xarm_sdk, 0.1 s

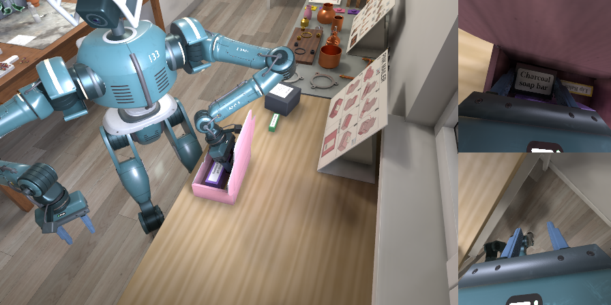R 397 -329 126, 17 1 -99, 0 -100 -1, 50. L 350 197 29, 37 33 -87, 67 -74 0, 74. Base. Camera 960 -151 862, -60 31 -74, 51 86 -5
right.set_servo_cartesian([396.7, -328.5, 126.5, -179.4, -9.6, -0.2])
right.set_gripper_position(386)
left.set_servo_cartesian([349.8, 196.7, 28.5, -179.8, -29.5, 41.8])
left.set_gripper_position(571)
base.move(0.0, 0.0, 0.0)

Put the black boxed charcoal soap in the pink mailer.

right.set_servo_cartesian([396.6, -328.7, 126.5, -179.4, -9.6, -0.2])
left.set_servo_cartesian([350.1, 196.6, 25.4, -179.8, -29.5, 41.8])
left.set_gripper_position(540)
base.move(0.0, -0.1, 0.0)
